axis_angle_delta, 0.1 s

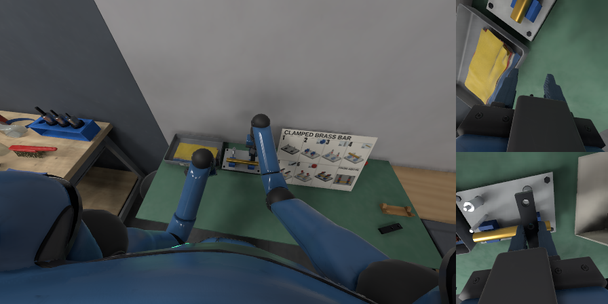R 590 -54 948, 0 0 -100, 0 -100 0, 23. L 457 142 963, 36 0 -93, -87 -36 -33, 46. Base. Head 9 54. Camera 103 11 1621, 57 9 -81, 15 -99 0

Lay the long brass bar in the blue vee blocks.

right position: 0.0 0.0 -0.2; rotation: 0.06 -1.00 0.01 0.1; gripper: 0.0
left position: 0.0 0.0 0.0
base: 0.0 0.0 0.0
